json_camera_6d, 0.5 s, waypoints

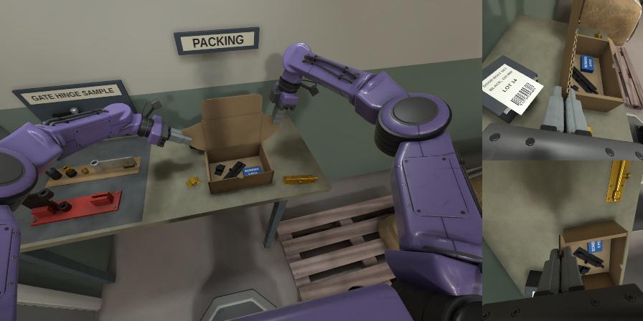R 126 -148 705, -17 66 73, 20 75 -63, 6. L -192 -76 686, 81 23 54, 21 75 -63, 7. Base. Camera 630, 0 -64 -76
{"right": {"position": [0.126, -0.148, 0.705], "rotation": [0.964, -0.042, 0.263, 0.204, 0.751, -0.628], "gripper": 0.006}, "left": {"position": [-0.192, -0.076, 0.686], "rotation": [0.547, -0.621, -0.561, 0.206, 0.750, -0.629], "gripper": 0.007}, "base": [0.000, 0.000, 0.000]}

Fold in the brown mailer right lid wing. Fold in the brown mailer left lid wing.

{"right": {"position": [0.124, -0.131, 0.694], "rotation": [0.969, 0.245, 0.022, -0.175, 0.752, -0.636], "gripper": 0.006}, "left": {"position": [-0.182, -0.060, 0.673], "rotation": [0.463, -0.772, -0.436, 0.561, 0.636, -0.530], "gripper": 0.007}, "base": [0.000, 0.000, 0.000]}
